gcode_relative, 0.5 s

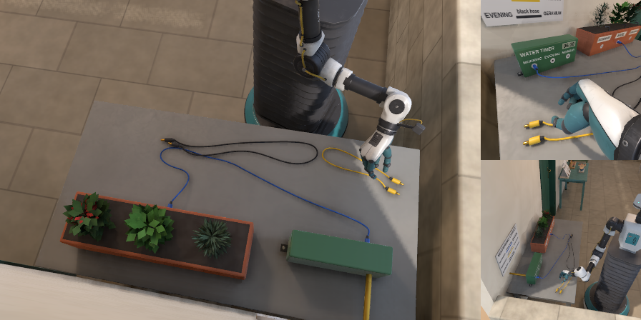R 444 -433 882, 49 -27 -83, -49 -87 0, 16, tips 15 25 124, 15 68 125, 6 44 74, -10 40 66, -21 39 59. Base. Camera 302 -985 2075, -21 29 -93, 86 50 -4

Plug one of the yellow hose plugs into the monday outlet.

G91 G1 X3.2 Y-5.5 Z-17.4 A-0.5 B-0.8 C20.5 S15.2
